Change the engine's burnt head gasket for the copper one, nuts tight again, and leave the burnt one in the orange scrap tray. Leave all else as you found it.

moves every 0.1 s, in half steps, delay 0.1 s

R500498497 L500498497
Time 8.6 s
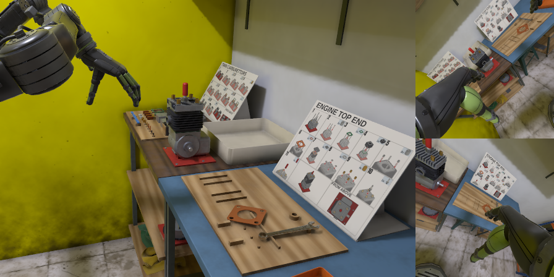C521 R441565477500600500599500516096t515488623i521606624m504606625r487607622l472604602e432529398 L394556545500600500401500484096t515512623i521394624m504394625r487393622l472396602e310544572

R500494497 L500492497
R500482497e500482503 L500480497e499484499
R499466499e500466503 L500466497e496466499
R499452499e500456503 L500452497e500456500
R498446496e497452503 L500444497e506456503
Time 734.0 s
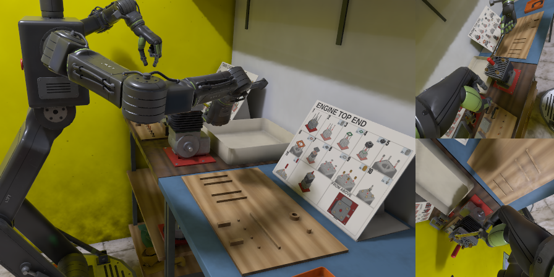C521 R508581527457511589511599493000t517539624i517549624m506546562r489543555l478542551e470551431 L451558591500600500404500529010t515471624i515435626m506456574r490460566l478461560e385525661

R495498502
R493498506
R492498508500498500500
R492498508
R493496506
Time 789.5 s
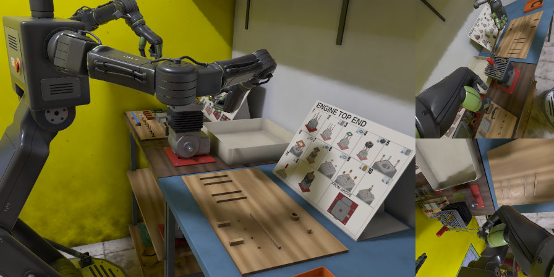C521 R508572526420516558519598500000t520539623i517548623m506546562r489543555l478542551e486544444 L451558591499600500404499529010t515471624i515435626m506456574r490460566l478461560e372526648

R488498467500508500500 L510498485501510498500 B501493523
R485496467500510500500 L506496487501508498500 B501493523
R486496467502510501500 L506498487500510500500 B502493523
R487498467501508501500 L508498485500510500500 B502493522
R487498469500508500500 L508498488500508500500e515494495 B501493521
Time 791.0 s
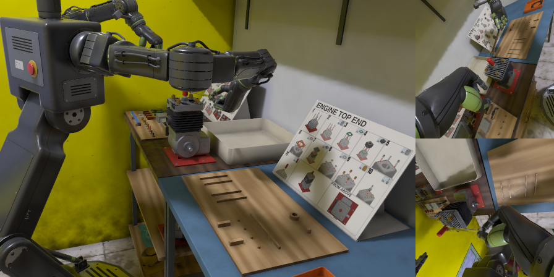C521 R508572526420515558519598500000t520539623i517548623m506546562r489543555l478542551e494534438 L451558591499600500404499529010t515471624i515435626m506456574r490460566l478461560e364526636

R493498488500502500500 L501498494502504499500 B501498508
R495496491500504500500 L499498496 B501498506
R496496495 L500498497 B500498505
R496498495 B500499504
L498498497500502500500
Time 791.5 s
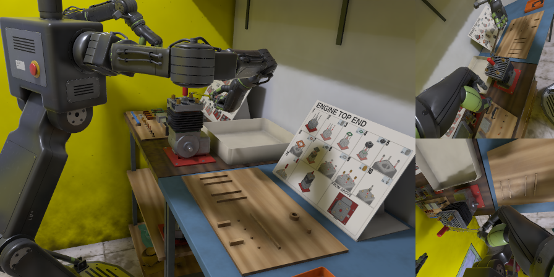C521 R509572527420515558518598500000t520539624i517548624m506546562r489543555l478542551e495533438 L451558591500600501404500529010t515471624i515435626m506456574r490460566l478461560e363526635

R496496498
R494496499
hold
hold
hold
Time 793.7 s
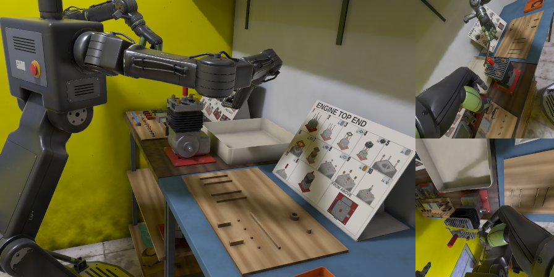C521 R514575544414518548520598498000t520539624i517548624m506546562r489543555l478542551e507542456 L451558591500600501404500529010t515471624i515435626m506456574r490460566l478461560e363526635

R480504498503508490500
R488504501
R494502505
hold
R495498504
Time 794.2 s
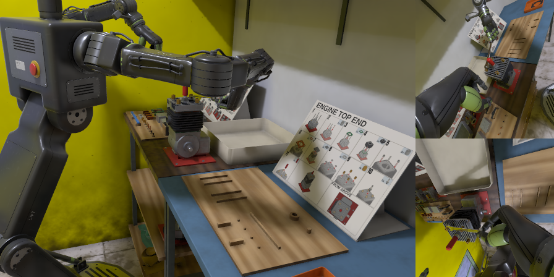C521 R511577545418522552525597499000t520539624i517548624m506546562r489543555l478542551e505541453 L451558591500600501404500529010t515471624i515435626m506456574r490460566l478461560e363526635

R494496502
hold
hold
R497498500500500500500
hold
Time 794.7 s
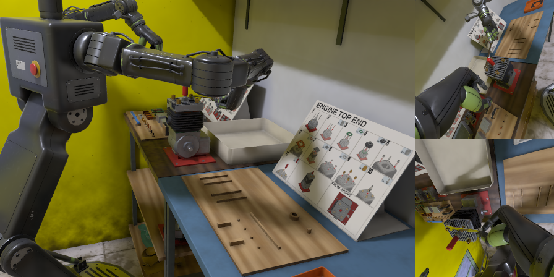C521 R510577545418522552525597498000t520539624i517548624m506546562r489543555l478542551e505541453 L451558591500600501404500529010t515471624i515435626m506456574r490460566l478461560e363526635

hold
hold
R501498504500498500500
R506498511500496500500
R511498514500492500500
R515498513500488500500
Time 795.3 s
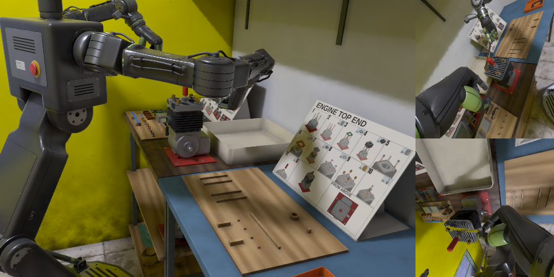C521 R512577547416522549525597499000t520539624i517548624m506546562r489543555l478542551e507542457 L451558591500600501404500529010t515471624i515435626m506456574r490460566l478461560e363526635

R515498516502486499500
R512496516502486499500
R507496512500488500500
R502496509500492500500
hold
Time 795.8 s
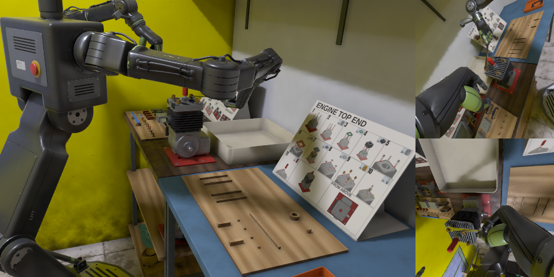C521 R516577550411522539525597502000t520539624i517548624m506546562r489543555l478542551e510545466 L451558591500600501404500529010t515471624i515435626m506456574r490460566l478461560e363526635

R494498502
hold
hold
hold
R494498502
R490496503500498500500
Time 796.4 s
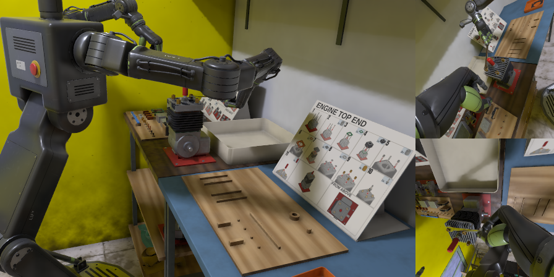C521 R515577551411522539525597502000t520539624i517548624m506546562r489543555l478542551e510545466 L451558591500600501404500529010t515471624i515435626m506456574r490460566l478461560e363526635

R488496504
R490496503
R491498502
hold
hold
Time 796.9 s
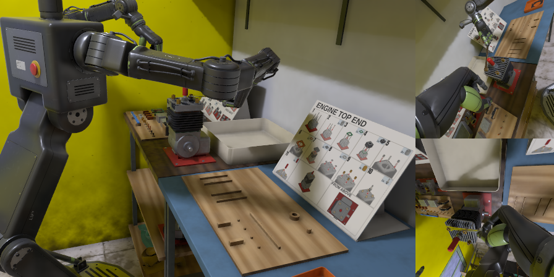C521 R514577551410523538525597502000t520539624i517548624m506546562r489543555l478542551e510545466 L451558591500600501404499529010t515471624i515435626m506456574r490460566l478461560e364526635

hold
R485496494500510500500i509463473
R476494486502520499500
R464494480502528499500
R456496476503536500500
R452498477503540500500
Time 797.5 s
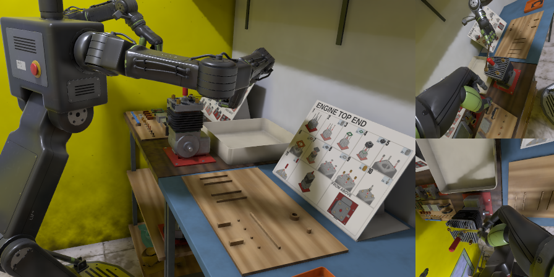C521 R509577548418523553526597498000t520539624i517548624m506546562r489543555l478542551e505541452 L451558591500600501404499529010t515471624i515435626m506456574r490460566l478461560e363526635

R450498478502542499500
R449496484500542497500
R449496487502542499500
R450498491502540499500e453470450
R451498493502538499500
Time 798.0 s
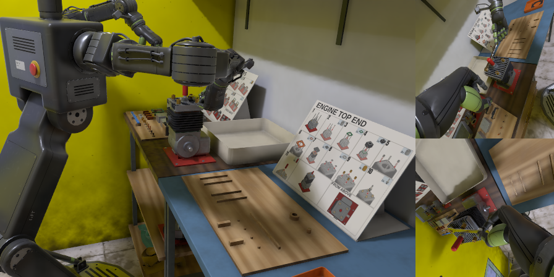C521 R497577543445523581524597489000t520539624i517548624m506546562r489543555l478542551e491530435 L451558591500600501404500529010t515471624i515435626m506456574r490460566l478461560e363526635

R456496496502534499500
R462498500502530499500
R474496502502520499500
R484496502502512499500
R492496503
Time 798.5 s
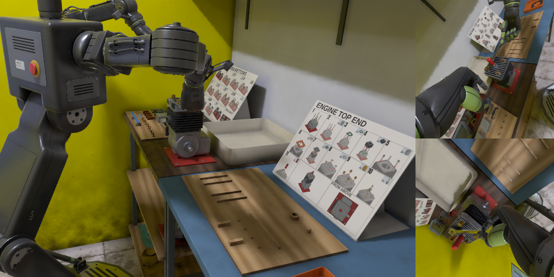C521 R488577543468522592521597484000t520539624i517548624m506546562r489543555l478542551e485525430 L451558591500600501404500529010t515471624i515435626m506456574r490460566l478461560e364526635

hold
hold
R505498504500496500500
R513498500500492500500
R514498492502494499500
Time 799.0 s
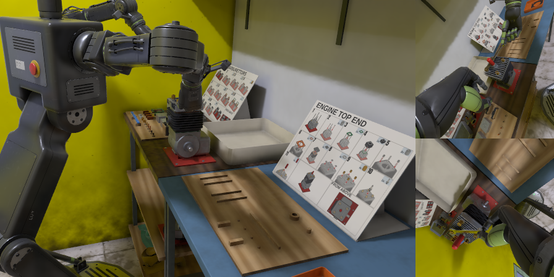C521 R489577543467523592521596484000t520539624i517548624m506546562r489543555l478542551e486525430 L451558591500600501404500529010t515471624i515435626m506456574r490460566l478461560e364526635

R512498483502496499500
R518494481502492499500
R529490485502486499500
R539488492500480500500
R548488500500472500500
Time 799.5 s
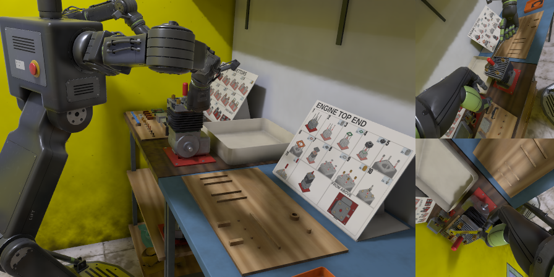C521 R495576539458522588523596486000t519539624i517548623m506546562r489543555l478542551e485526430 L451558591500600501404500529010t515471624i515435626m506456574r490460566l478461560e364526635

R561492513503462500500
R571498526504454502500
R571502536504450502500
R569504540504450502500
R564508546505450504500
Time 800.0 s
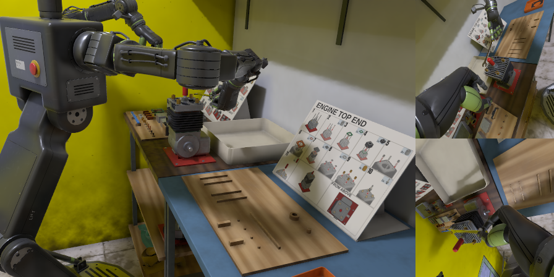C521 R512575544426519565524597499000t519539624i517548623m506546562r489543555l478542551e504539450 L451558591500600501404499529010t515471624i515435626m506456574r490460566l478461560e364526635

R555512551505452506500
R547512550504458505500
R536510543502466503500
R517506522501480502500
R502502506
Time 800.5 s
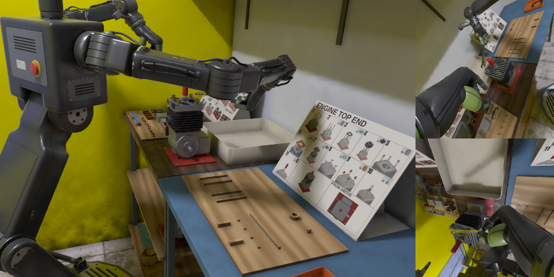C521 R526578556406513532518598511000t519539624i517548623m506546562r489543555l478542551e513548481 L451558591500600501404499529010t515471624i515435626m506456574r490460566l478461560e363526635

hold
hold
R497498500500500500500
hold
hold
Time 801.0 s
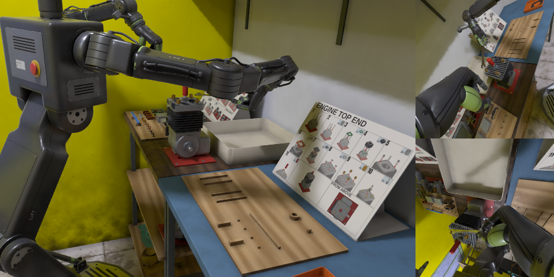C521 R526579555406514531518598511000t519539624i517548623m506546562r489543555l478542551e513548482 L451558591500600501404500529010t515471624i515435626m506456574r490460566l478461560e363526635

hold
hold
hold
hold
R499498498499496498500
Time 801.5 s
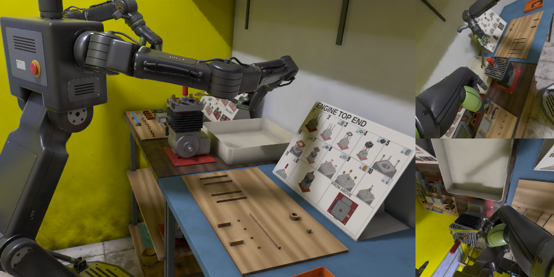C521 R526579556406514531518598511000t519539624i517548623m506546562r489543555l478542551e513548481 L451558591500600501404500529010t515471624i515435626m506456574r490460566l478461560e363526635

R500498500497492500500t502539478
R495500504497492500500
R491502505500492500500
R490502503
R490502500
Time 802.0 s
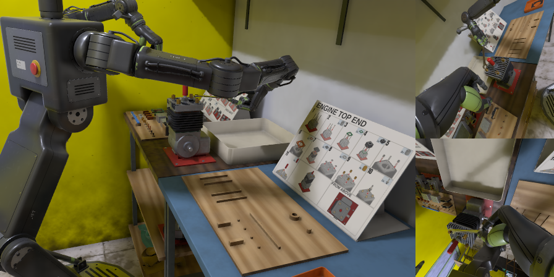C521 R525580556404514525517598511000t519539624i517548623m506546562r489543555l478542551e514549485 L451558591500600501404500529010t515471624i515435626m506456574r490460566l478461560e363526635

R492500499
R491498502
hold
R494496502
hold
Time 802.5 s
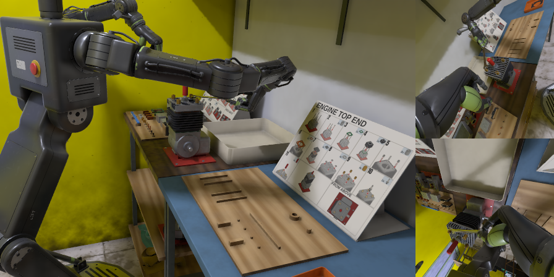C521 R524580556404514525518598511000t520539624i517548623m506546562r489543555l478542551e514549485 L451558591500600501404500529010t515471624i515435626m506456574r490460566l478461560e363526635

R494496499
hold
hold
hold
R499498506500498500500
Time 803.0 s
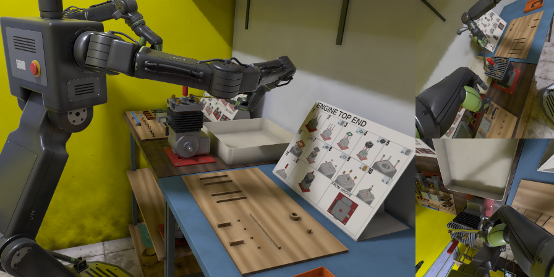C521 R524580557404514525518598511000t520539624i517548624m506546562r489543555l478542551e514549484 L451558591500600501404500529010t515471624i515435626m506456574r490460566l478461560e363526635

R503500513500496500500
R505500519500492500500
R506498521500488500500
R507496522500486500500
R506496521500484500500
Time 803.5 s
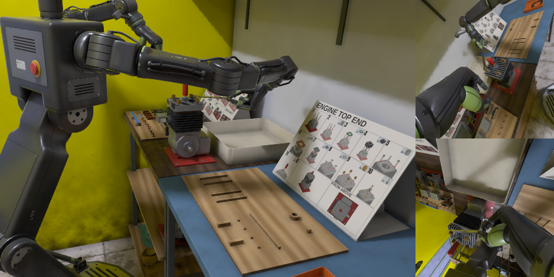C521 R526580561402514516516598512000t520539624i517548623m506546562r489543555l478542551e514549497 L451558591500600501404499529010t515471624i515435626m506456574r490460566l478461560e363526635

R501496514502488499500
R496496508502494499500
R494496502500496500500
R492498499
R493498501
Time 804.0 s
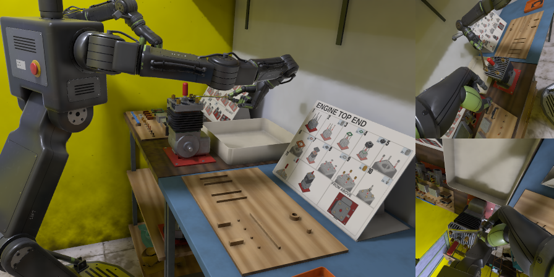C521 R527580563402515509516598513000t520539624i517548623m506546562r489543555l478542551e513548504 L451558591500600501404500529010t515471624i515435626m506456574r490460566l478461560e364526635

hold
hold
R494496499
hold
hold
hold
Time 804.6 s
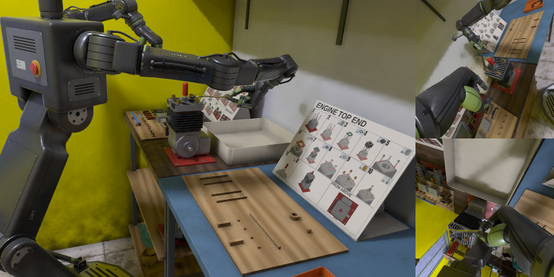C521 R526580563402515509516598513000t520539624i517548623m506546562r489543555l478542551e513548504 L451558591500600501404500529010t515471624i515435626m506456574r490460566l478461560e363526635

hold
hold
R494498499
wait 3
R492496499
R489496499500498500500
R487496500
R487496500
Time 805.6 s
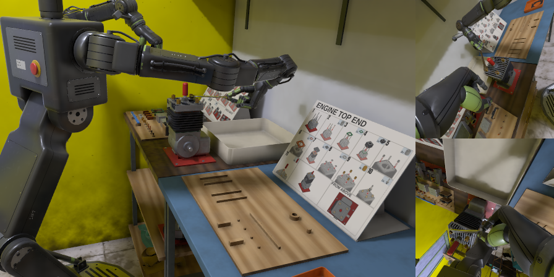C521 R525580563401515509516598513000t520539624i517548623m506546562r489543555l478542551e513548502 L451558591500600501404500529010t515471624i515435626m506456574r490460566l478461560e363526635

R489496499
hold
Rt503539477
hold
hold
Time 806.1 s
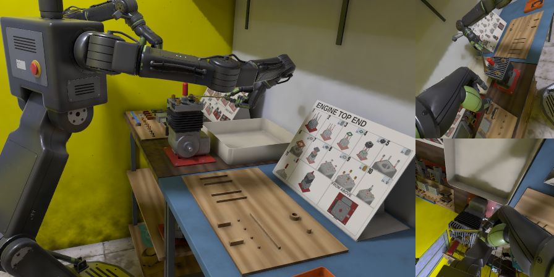C521 R524580563401515509516598513000t520539624i517548623m506546562r489543555l478542551e513548501 L451558591500600501404499529010t515471624i515435626m506456574r490460566l478461560e363526635

R490496490502510499500
R483494478502520499500
R474492467500528497500e503500404
R472490464499534496500e494488388
R466488463499538496500
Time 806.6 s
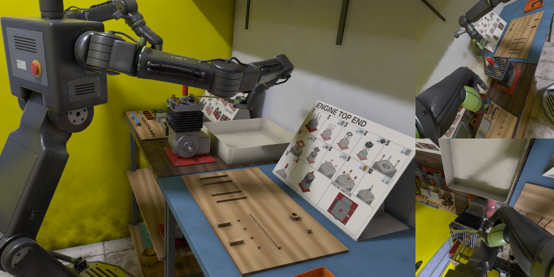C521 R522580559405516525520597511000t520539624i517548623m506546562r489543555l478542551e513548480 L451558591500600501404499529010t515471624i515435626m506456574r490460566l478461560e363526635

R463486463498540494500
R460484465497540492500
R457486468497538492500
R455486472499536496500
R458488475499536496500
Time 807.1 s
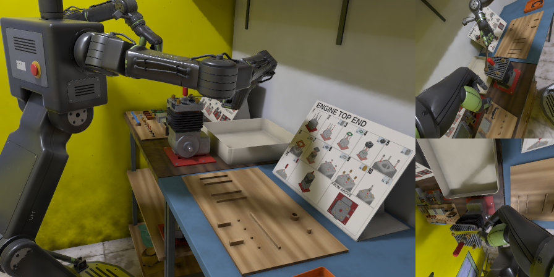C521 R513577550421523558527596499000t520539624i517548623m506546562r489543555l478542551e505541452 L451558591500600501404500529010t515471624i515435626m506456574r490460566l478461560e363526635

R461492480500532497500
R464496483502528499500
R471496489500520500500
R479496493500512500500
R488496497
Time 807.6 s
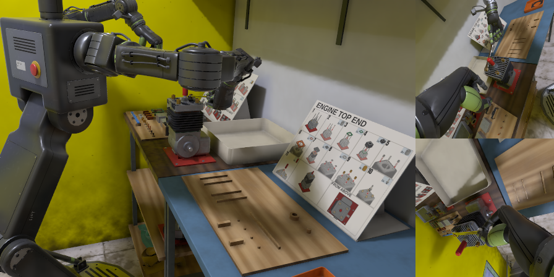C521 R505577546439524576527596492000t520539624i517548624m506546562r489543555l478542551e497535441 L451558591500600501404500529010t515471624i515435626m506456574r490460566l478461560e363526635

hold
hold
R485498497500508500500e493482491
R473498491500516500500
R463496488502520499500
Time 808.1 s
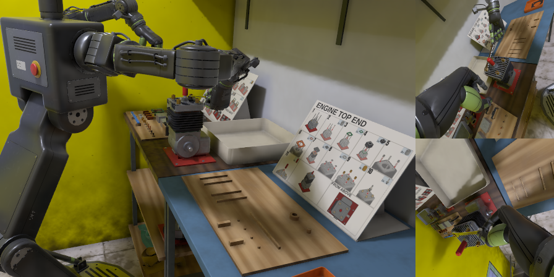C521 R504577546443524579526596490000t520539624i517548624m506546562r489543555l478542551e495531438 L451558591500600501404500529010t515471624i515435626m506456574r490460566l478461560e363525635

R456498486500522500500
R453496488498522501500
R453498491500522503500
R455498494501520502500
R458498495500518500500
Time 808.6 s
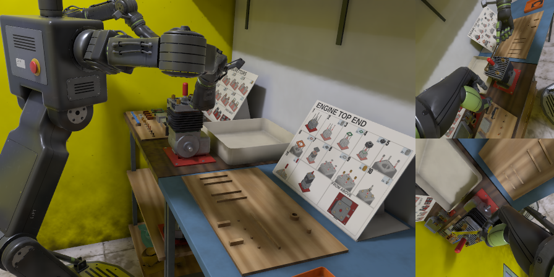C521 R494577543461523589522596485000t520539624i517548624m506546562r489543555l478542551e487525431 L451558591500600501404499529010t515471624i515435626m506456574r490460566l478461560e363525635

R463496498500514500500
R470498498498508501500
R482498499
R489498499500500500500
hold
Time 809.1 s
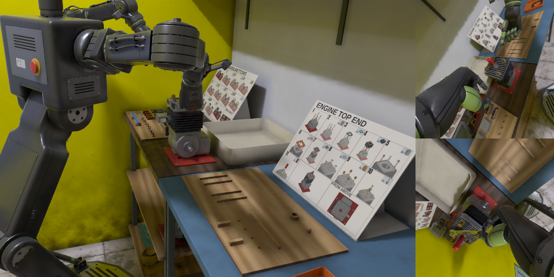C521 R489577543470523593520596482000t520539624i517548624m506546562r489543555l478542551e485523430 L451558591500600501404499529010t515471624i515435626m506456574r490460566l478461560e363525635

hold
R503498500502492499500
R512498499502488499500
R513496490
R512498480499494498500
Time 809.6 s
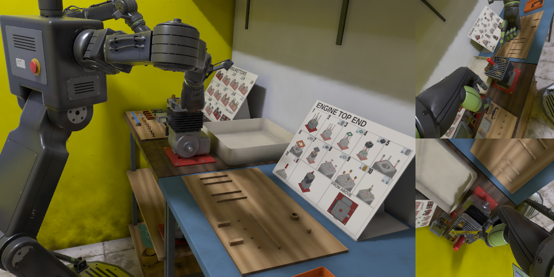C521 R490577543466523591521596484000t520539624i517548624m506546562r489543555l478542551e485524430 L451558591500600501404500529010t515471624i515435626m506456574r490460566l478461560e363525635

R523496477499490498500
R534492481500484500500
R542488492502476499500
R548490503502470499500
R562494518503462500500
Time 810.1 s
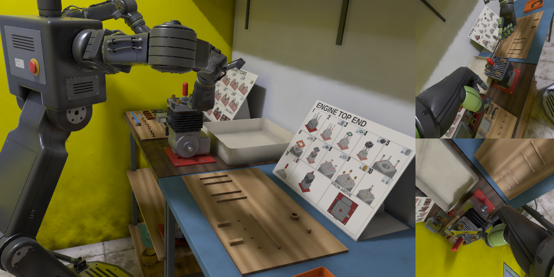C521 R498575538454523585524596487000t520539624i517548623m506546562r489543555l478542551e488527432 L451558591500600501404500529010t515471624i515435626m506456574r490460566l478461560e364525635

R571498529503454500500
R571500536504450502500
R568504541504450505500
R562508548504450505500
R556512553505452504500
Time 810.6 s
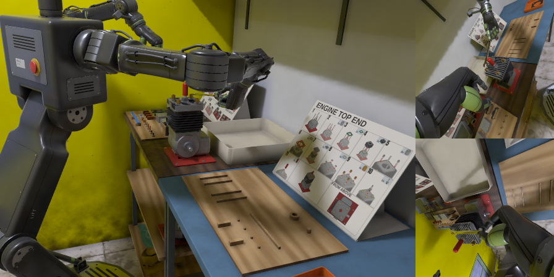C521 R517576547420519557524597501000t520539624i517548623m506546562r489543555l478542551e508542458 L451558591500600501404499529010t515471624i515435626m506456574r490460566l478461560e363525635

R545514551504458505500
R533512543504464505500
R516504523501480502500
R502500506500494500500
hold
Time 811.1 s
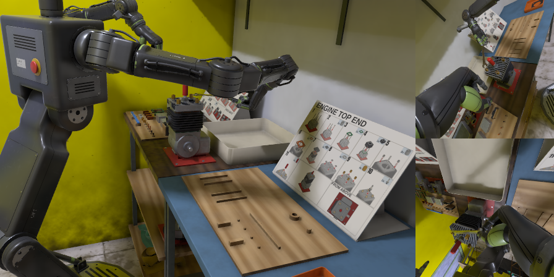C521 R526578556406514530518598511000t520539624i517548623m506546562r489543555l478542551e514548482 L451558592500600500404500529010t515471624i515435626m506456574r490460566l478461560e363525635

hold
hold
hold
hold
hold
